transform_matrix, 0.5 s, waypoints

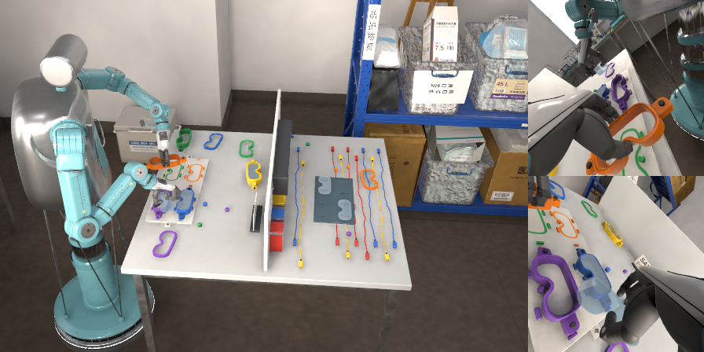R 347 -156 92, 0 0 -100, 100 7 0, 19, tips 17 23 106, 17 70 107, 6 44 67. L 384 139 92, 0 0 -100, 4 100 0, 41, tips 16 -19 124, 21 -74 125, 5 -74 125. Base. Camera 194 -1863 1483, 25 76 -60, 95 -31 1
right matrix: -0.070 0.998 -0.003 0.347 0.998 0.070 -0.004 -0.156 -0.003 -0.003 -1.000 0.092; gripper: 0.019; thumb: 0.017 0.023 0.106; index: 0.017 0.070 0.107; middle: 0.006 0.044 0.067
left matrix: -0.999 0.036 0.000 0.384 0.036 0.999 -0.003 0.139 -0.001 -0.003 -1.000 0.092; gripper: 0.041; thumb: 0.016 -0.019 0.124; index: 0.021 -0.074 0.125; middle: 0.005 -0.074 0.125
base: 0.000 0.000 0.000

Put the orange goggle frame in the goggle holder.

right matrix: -0.070 0.998 -0.001 0.346 0.998 0.070 -0.002 -0.157 -0.002 -0.002 -1.000 0.092; gripper: 0.004; thumb: 0.016 0.024 0.105; index: 0.018 0.065 0.106
left matrix: -0.999 0.036 0.002 0.383 0.036 0.999 -0.001 0.138 -0.002 -0.001 -1.000 0.092; gripper: 0.026; thumb: 0.016 -0.029 0.122; index: 0.020 -0.067 0.124; middle: 0.004 -0.070 0.124
base: 0.009 0.014 -0.005
